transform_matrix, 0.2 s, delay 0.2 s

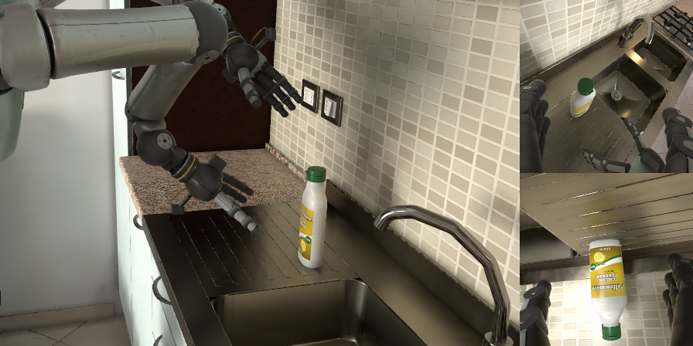R 548 34 122, 78 -11 -61, 15 99 1, 126, tips 0 -74 146, 23 74 147, 0 74 147, -23 74 147. L 612 76 343, 38 -68 -63, -76 -62 21, 126, tips 0 75 145, 23 -74 147, 0 -74 147, -23 -74 147. Camera 172 -1092 617, 32 89 -33, 95 -32 5
right matrix: -0.607 0.147 0.781 0.548 0.100 0.989 -0.108 0.034 -0.789 0.013 -0.615 0.122; gripper: 0.126; thumb: 0.000 -0.074 0.146; index: 0.023 0.074 0.147; middle: 0.000 0.074 0.147; ring: -0.023 0.074 0.147
left matrix: 0.530 -0.759 0.379 0.612 -0.402 -0.618 -0.676 0.076 0.747 0.206 -0.632 0.343; gripper: 0.126; thumb: 0.000 0.075 0.145; index: 0.023 -0.074 0.147; middle: 0.000 -0.074 0.147; ring: -0.023 -0.074 0.147

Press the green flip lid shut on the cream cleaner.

right matrix: -0.609 0.150 0.779 0.544 0.100 0.989 -0.112 0.033 -0.787 0.010 -0.617 0.124; thumb: 0.000 -0.075 0.145
left matrix: 0.530 -0.759 0.379 0.612 -0.403 -0.618 -0.675 0.075 0.746 0.205 -0.633 0.343; thumb: 0.000 0.076 0.146
